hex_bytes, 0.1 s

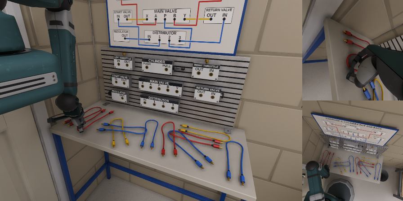R -328 462 681, 16 99 5, -31 0 95, 0, tips 18 37 107, 20 52 108, 7 45 63. Camera 466, 1 39 92, 100 -2 0

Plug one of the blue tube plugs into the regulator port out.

800800800800800800F6F7F77A68007F087480E80080D828
